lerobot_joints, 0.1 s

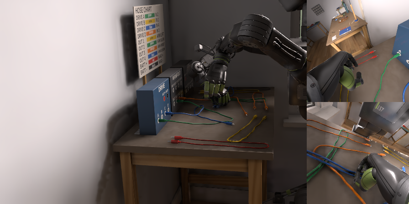R joints 102 14 -118 77 -42 92 69, 403 -86 -2, -4 -19 -98, -97 24 0, 0, tips 18 37 106, 18 56 108, 6 43 74, -10 40 66, -21 39 59. L joints 137 45 -125 126 -88 104 -17, 399 283 137, 24 0 -97, 1 -100 0, 9, tips 18 -30 107, 18 -64 108, 7 -43 74, -10 -40 66, -21 -39 59. Torso joints 255. Base. Camera 142 1651 504, 32 -91 -26, -95 -31 -7
{"right_j1.pos": 101.6, "right_j2.pos": 14.3, "right_j3.pos": -117.8, "right_j4.pos": 77.1, "right_j5.pos": -41.6, "right_j6.pos": 92.4, "right_j7.pos": 69.1, "right_grip.pos": 0, "right_thumb_x.pos": 18.0, "right_thumb_y.pos": 37.3, "right_thumb_z.pos": 105.7, "right_index_x.pos": 18.5, "right_index_y.pos": 56.1, "right_index_z.pos": 108.3, "right_middle_x.pos": 6.2, "right_middle_y.pos": 43.1, "right_middle_z.pos": 74.3, "right_ring_x.pos": -9.7, "right_ring_y.pos": 40.2, "right_ring_z.pos": 66.3, "right_little_x.pos": -21.2, "right_little_y.pos": 39.3, "right_little_z.pos": 59.3, "left_j1.pos": 137.0, "left_j2.pos": 44.8, "left_j3.pos": -125.5, "left_j4.pos": 126.0, "left_j5.pos": -88.0, "left_j6.pos": 103.9, "left_j7.pos": -17.3, "left_grip.pos": 9, "left_thumb_x.pos": 17.5, "left_thumb_y.pos": -30.2, "left_thumb_z.pos": 106.6, "left_index_x.pos": 17.6, "left_index_y.pos": -64.3, "left_index_z.pos": 107.8, "left_middle_x.pos": 6.5, "left_middle_y.pos": -43.4, "left_middle_z.pos": 73.9, "left_ring_x.pos": -10.0, "left_ring_y.pos": -39.9, "left_ring_z.pos": 65.9, "left_little_x.pos": -21.5, "left_little_y.pos": -38.7, "left_little_z.pos": 59.2, "t1.pos": 255.4, "forward.pos": 0.0, "left.pos": 0.0, "turn_left.pos": 0.0}

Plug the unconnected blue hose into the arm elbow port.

{"right_j1.pos": 101.3, "right_j2.pos": 14.2, "right_j3.pos": -117.8, "right_j4.pos": 77.1, "right_j5.pos": -41.7, "right_j6.pos": 92.2, "right_j7.pos": 69.0, "right_grip.pos": 0, "right_thumb_x.pos": 17.1, "right_thumb_y.pos": 34.3, "right_thumb_z.pos": 106.6, "right_index_x.pos": 19.3, "right_index_y.pos": 51.2, "right_index_z.pos": 107.4, "right_middle_x.pos": 6.2, "right_middle_y.pos": 43.2, "right_middle_z.pos": 74.5, "right_ring_x.pos": -9.7, "right_ring_y.pos": 40.2, "right_ring_z.pos": 66.4, "right_little_x.pos": -21.0, "right_little_y.pos": 39.3, "right_little_z.pos": 59.3, "left_j1.pos": 137.0, "left_j2.pos": 44.8, "left_j3.pos": -125.5, "left_j4.pos": 126.0, "left_j5.pos": -88.0, "left_j6.pos": 103.9, "left_j7.pos": -17.3, "left_grip.pos": 9, "left_thumb_x.pos": 17.0, "left_thumb_y.pos": -29.4, "left_thumb_z.pos": 106.0, "left_index_x.pos": 17.5, "left_index_y.pos": -64.0, "left_index_z.pos": 107.7, "left_middle_x.pos": 6.5, "left_middle_y.pos": -43.9, "left_middle_z.pos": 73.2, "left_ring_x.pos": -10.0, "left_ring_y.pos": -39.8, "left_ring_z.pos": 66.0, "left_little_x.pos": -20.9, "left_little_y.pos": -39.0, "left_little_z.pos": 59.4, "t1.pos": 255.3, "forward.pos": 0.0, "left.pos": 0.0, "turn_left.pos": 0.0}
